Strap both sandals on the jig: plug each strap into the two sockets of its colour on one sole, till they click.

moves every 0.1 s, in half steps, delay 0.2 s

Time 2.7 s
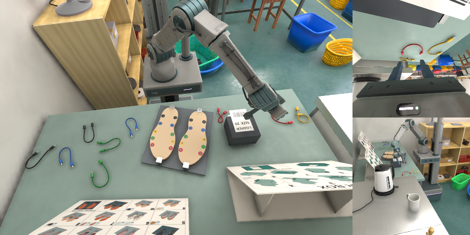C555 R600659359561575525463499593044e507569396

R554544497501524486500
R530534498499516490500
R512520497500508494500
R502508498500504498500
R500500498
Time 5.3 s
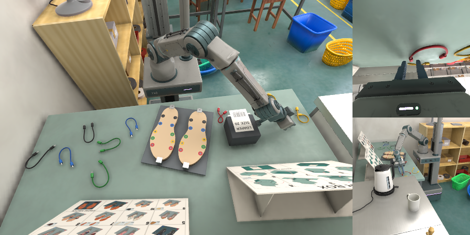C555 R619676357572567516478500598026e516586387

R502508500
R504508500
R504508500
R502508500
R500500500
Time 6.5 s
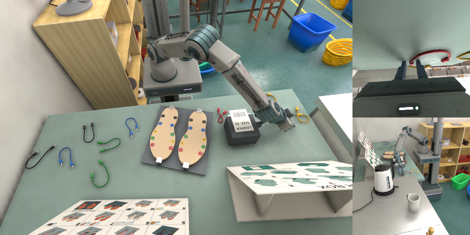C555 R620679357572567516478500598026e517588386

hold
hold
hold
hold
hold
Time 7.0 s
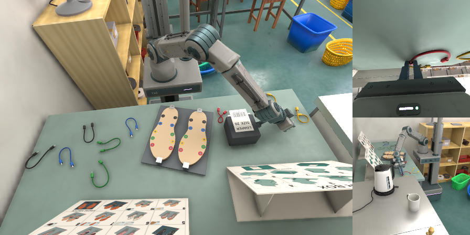C555 R620679357572567516478500598010e517588386

R498492504
R499482510
R497466516
R493456522
R492442531
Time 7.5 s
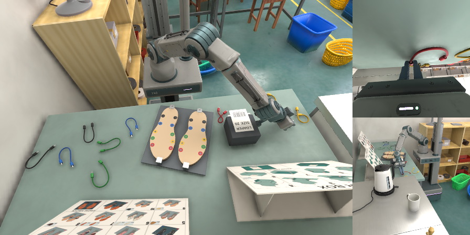C555 R620677358572567516478500598010e517587387

R490428539500498502500
R489414545
R483406551
R472404556498500504500
R462408559498500506500
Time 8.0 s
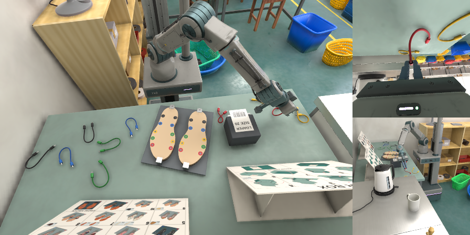C555 R617660367572568517478500597010e513574395

R449418555499502510500
R437430554497502514500
R423444555497502518500
R411456554495504520500
R397470551496506524500
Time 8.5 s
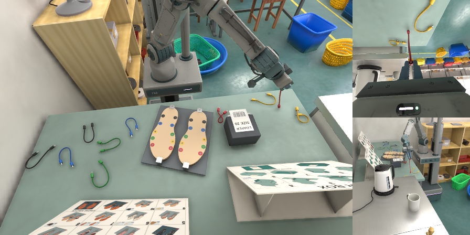C555 R605639381567573514479500598010e503556414

R387478547494506528500
R381486546496504532500
R380490538496504532500
R381492524496506532500
R386492509494506532500
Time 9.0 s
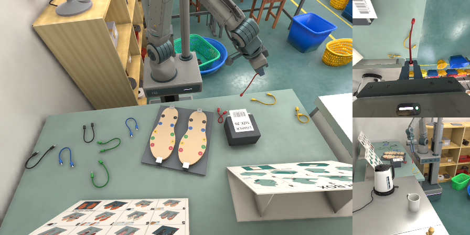C555 R579632393550586508484500599010e488544435

R391494491496506532500
R396496473496506534500
R401498452496506534500
R408498436496506532500
R411504422498506532500
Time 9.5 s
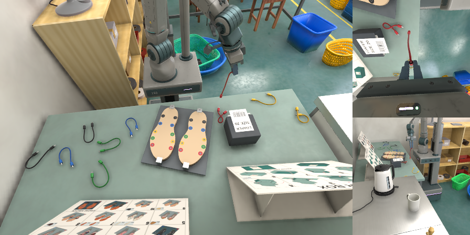C555 R551630392525597503489500599010e477541447

R414512415498506532500
R418524415498506532500
R421532419498506532500
R429538420498506534500
R437544422496506536500
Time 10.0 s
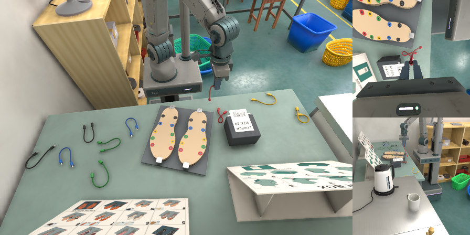C555 R530633373498600500494500600010e480542440

R447550423496506538500
R455554425498506538500
R465556420500506538500
R475558417500506538500
R484552415498504538500
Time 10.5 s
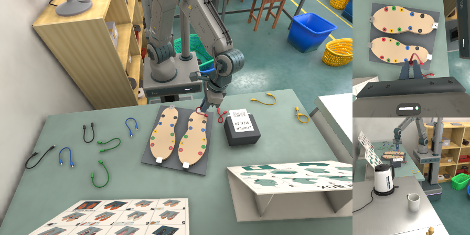C555 R515645354467594500500500600010e491548423

R492546412498504534500
R497540416500504530500
R497536424500502524500
R498530438499500518500
R499522450499500512500
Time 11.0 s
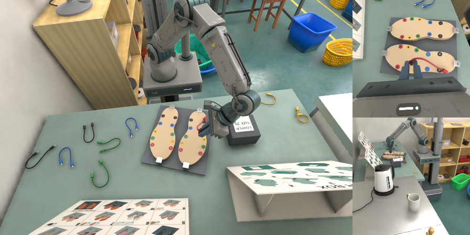C555 R512656333441581503504500600010e508566402

R500518462501502508500
R500514470
R501508480
R499504488
hold
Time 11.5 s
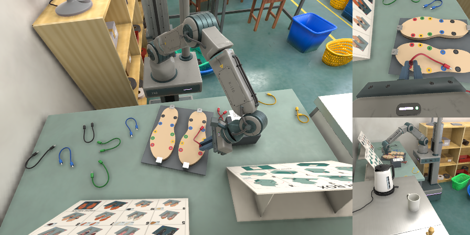C555 R512661322434575503505500600010e515579392

hold
R500500500
hold
hold
hold
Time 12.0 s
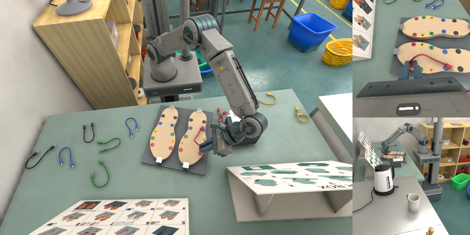C555 R512662321434575503505500600010e515580391

hold
hold
R500504500
R500508498
R500512498500500502500
R500512498
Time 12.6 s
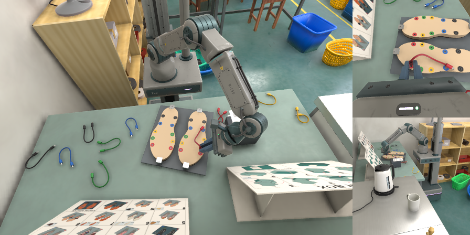C555 R512662321434575503505500600010e515580391

R502512498
R502512498
R500512498
R500510500
R500510500
